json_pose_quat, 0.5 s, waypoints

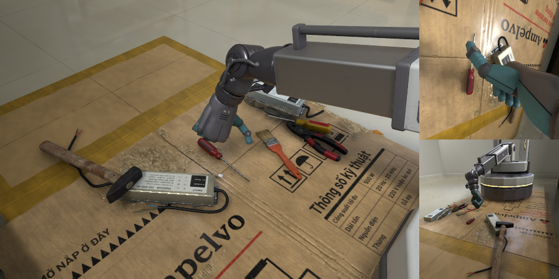R 762 -13 101, 70 -15 -70, -45 67 -59, 0, tips 103 64 58, 19 31 73, 5 29 74, -8 26 68, -21 28 64. Camera 325 434 655, 51 -53 -68, -72 -69 0
{"arm": {"position": [0.762, -0.013, 0.101], "rotation": [0.320, -0.346, 0.855, -0.215], "gripper": 0.000, "thumb": [0.103, 0.064, 0.058], "index": [0.019, 0.031, 0.073], "middle": [0.005, 0.029, 0.074], "ring": [-0.008, 0.026, 0.068], "little": [-0.021, 0.028, 0.064]}}

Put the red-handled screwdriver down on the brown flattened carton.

{"arm": {"position": [0.760, -0.022, 0.103], "rotation": [0.159, -0.165, 0.967, -0.109], "thumb": [0.103, 0.063, 0.060]}}
